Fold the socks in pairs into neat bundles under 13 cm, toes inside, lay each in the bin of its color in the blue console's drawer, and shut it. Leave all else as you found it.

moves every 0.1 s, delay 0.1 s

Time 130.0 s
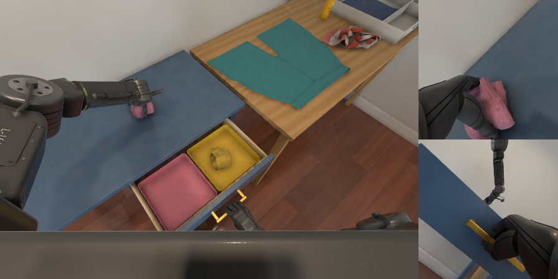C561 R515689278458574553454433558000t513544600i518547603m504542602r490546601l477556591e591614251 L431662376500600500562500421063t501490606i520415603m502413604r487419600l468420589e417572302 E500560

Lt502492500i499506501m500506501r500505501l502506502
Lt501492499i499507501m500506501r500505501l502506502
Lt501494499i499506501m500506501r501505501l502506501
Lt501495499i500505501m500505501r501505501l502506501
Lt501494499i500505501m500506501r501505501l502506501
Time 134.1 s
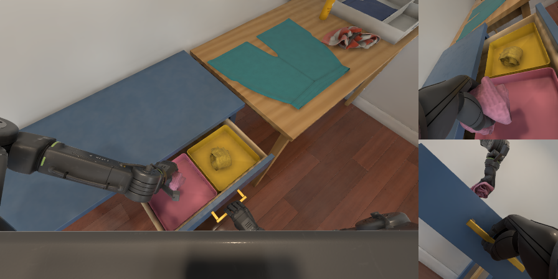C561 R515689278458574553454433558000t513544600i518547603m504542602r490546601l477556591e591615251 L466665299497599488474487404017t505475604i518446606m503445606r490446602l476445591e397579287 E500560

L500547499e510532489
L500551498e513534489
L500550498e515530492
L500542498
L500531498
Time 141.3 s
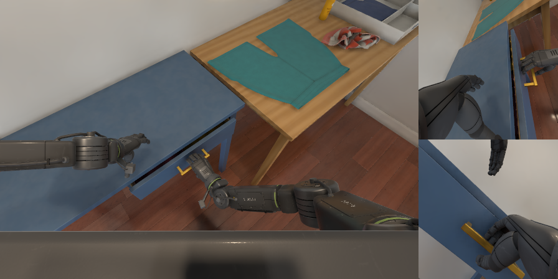C560 R479687325458574553455432558030t513519604i517564606m503560605r490563602l477562591e559618272 L442645311497599489473488404081t512525594i518396595m504397596r489396593l476400576e377560268 E500560

R486497518
R488497515i500503500
R490497514m500510501
R492498512i501501500
R494498509m500508501
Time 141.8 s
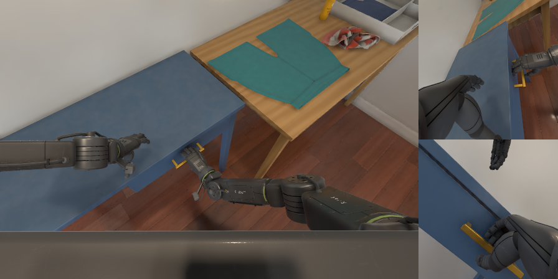C560 R475687330458574553455432558031t513519604i517564605m503561605r490561602l477562591e553617274 L442645311497599489473488404081t512525594i518396595m504397596r489396593l476400576e377560268 E500560

Ri501501500m500509502
R495499506500500499500
Ri500502501
Rm499512503
Rm499513503
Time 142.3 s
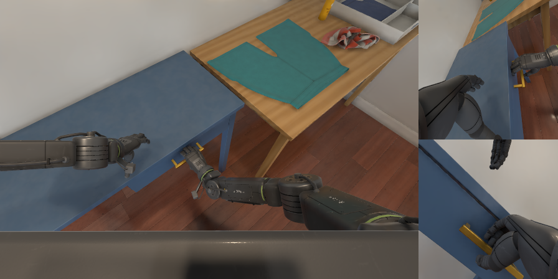C560 R474686331458573554455432558028t513519604i517561605m503557605r490561602l477562591e551617275 L442645312497599489473488404081t512525594i518396595m504397596r489396593l476400576e376560269 E500560

hold
R497500504t500496500i500508500m500518502r500503500l500503500
R500500500t500491500i500515500m500526501r500509500l501508500
R505498495t500487500i500521499m500531499r500513500l501510501
R511490486i500522499m500533498
R518479478i501520498m500529497
R523470470i501515497m501521496r500501500l500502499e554494494
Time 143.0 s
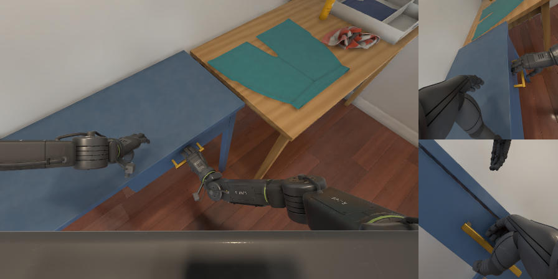C560 R477685328459574554455432558059t513507604i517578605m503579605r490573602l477573592e559618273 L442645311497599489473488404081t512525594i518396595m504397596r489396593l476400576e377560268 E500560

R528465465i500501499m501510497
R530461462i500490501m500496500
R530461462i500487502m499483503l499503499
R527464466m499482503
R523470471m500487501
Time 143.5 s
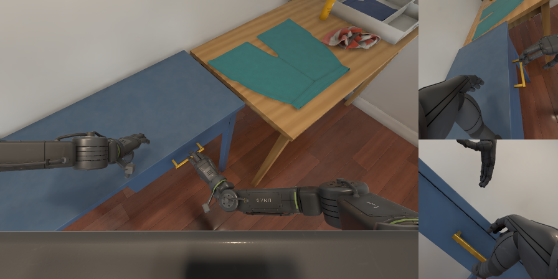C560 R487672315459574553454433558061t513505604i518576605m503582605r490573602l478572592e580614268 L442645311497599489473488404081t512525594i518396595m504397596r489396593l476400576e377560268 E500560

R515480481
hold
hold
hold
hold
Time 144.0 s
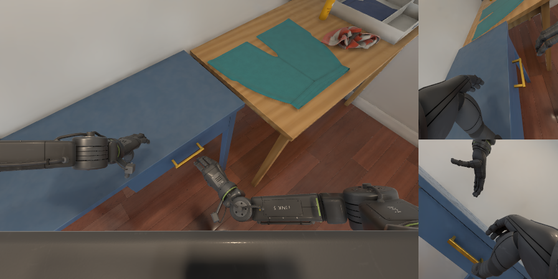C560 R492666309459574553455433558056t513505604i518574605m503573605r490573602l478573592e586612266 L442645311497599489473488404081t512525594i518396595m504397596r489396593l476400576e377560268 E500560

R501499498
hold
hold
hold
hold
hold
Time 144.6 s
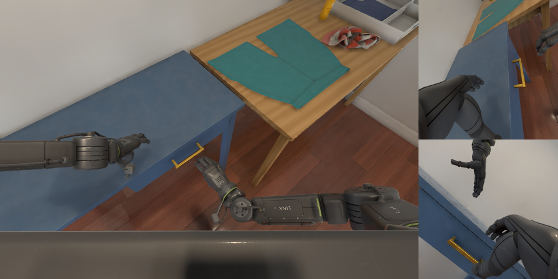C560 R492666309459574553455433558056t513505604i518574605m503573605r490573602l478573592e586612266 L442645311497599489473488404081t512525594i518396595m504397596r489396593l476400576e377560268 E500560

hold
hold
hold
hold
hold
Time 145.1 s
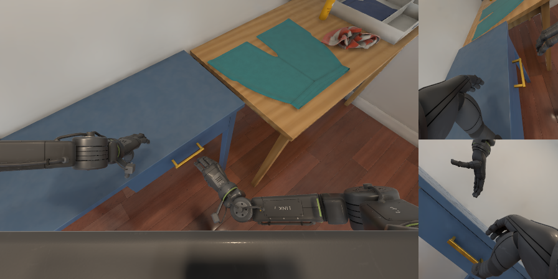C560 R492666309459574553455433558056t513505604i518574605m503573605r490573602l478573592e586612266 L442645311497599489473488404081t512525594i518396595m504397596r489396593l476400576e377560268 E500560

done
